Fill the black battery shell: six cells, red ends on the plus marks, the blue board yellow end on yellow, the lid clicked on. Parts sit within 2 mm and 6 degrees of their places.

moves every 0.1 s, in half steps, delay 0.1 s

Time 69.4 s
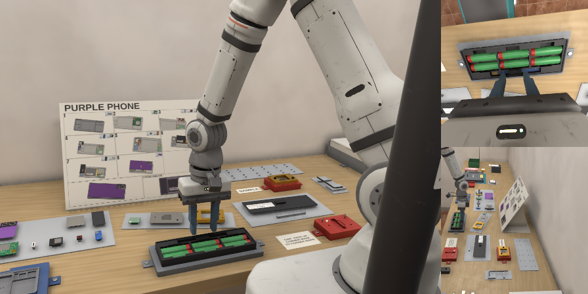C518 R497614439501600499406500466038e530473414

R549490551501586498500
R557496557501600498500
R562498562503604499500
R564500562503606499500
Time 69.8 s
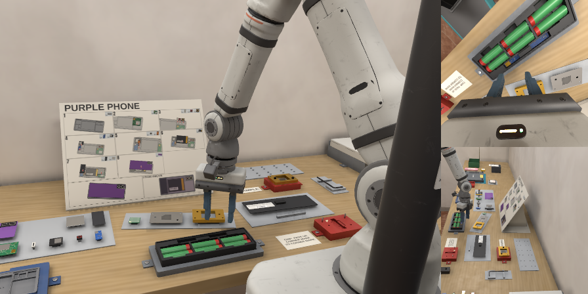C518 R507612450500600499404501527045e536472417

R562500562503606499500
R560500561500606500500
R562500562500606500500
R562500562500606500500
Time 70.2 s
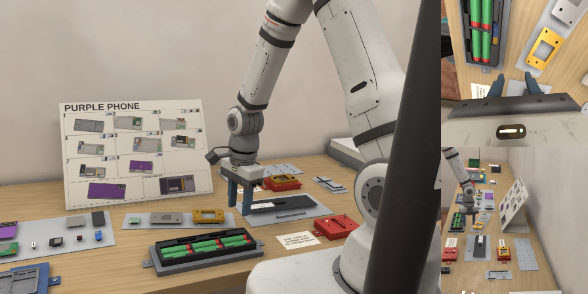C518 R519612462500600499448500585045e543472424

R562500562501606498500
R562500562501606498500
R562500562501606498500
R563500560501606498500
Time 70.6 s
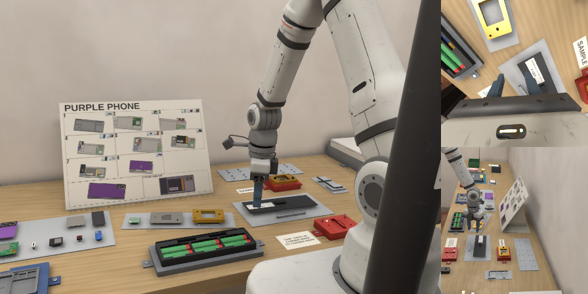C518 R532612475500600500520500598045e550474430

R560500561502604501500
R557500557502600501500
R550502549500586500500
R541504541501570498500
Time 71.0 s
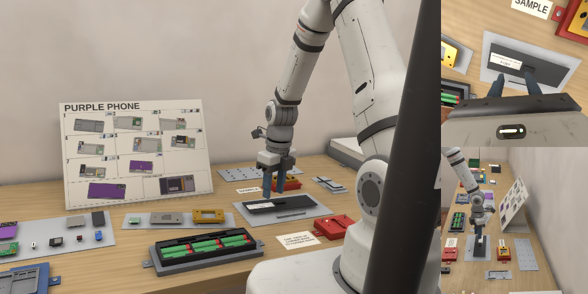C518 R544612487500600500579500561045e557476436

R527514528501548498500
R517520515500528500500
R506520505500512500500
R502514501
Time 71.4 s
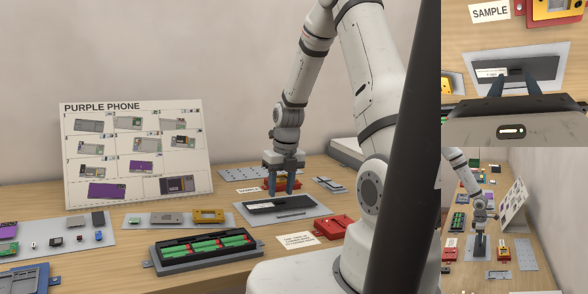C518 R549615492500600500594500534045e560480442

R500506500
R500502500
hold
hold
hold
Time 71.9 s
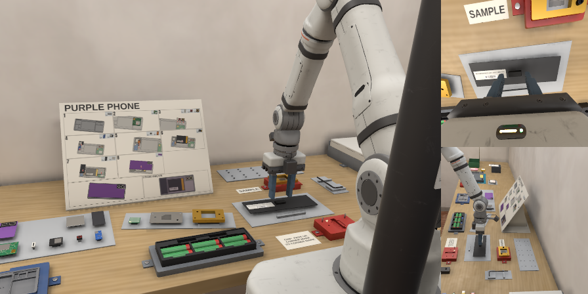C518 R549616492500600500594500534045e560480442

R503510499
R503520499499500502500
R503524499
R500520500
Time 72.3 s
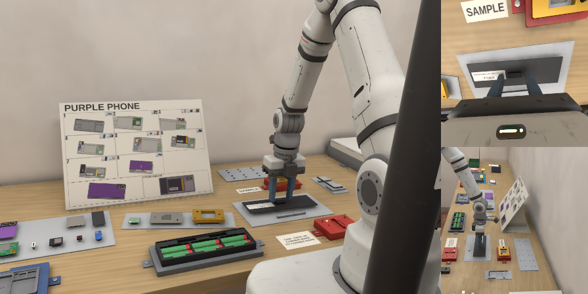C518 R549619492500600500594500534045e560481444

R500512500
R500506500
hold
R500500500500500500480
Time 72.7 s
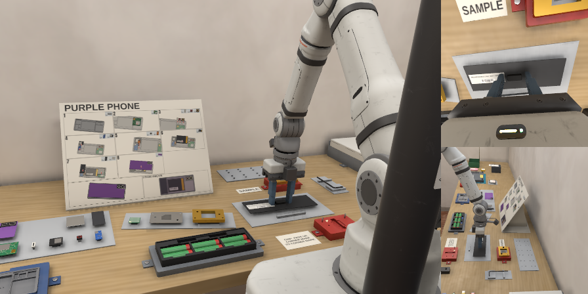C518 R549621492500600500594500534045e560483446

hold
hold
hold
hold
hold
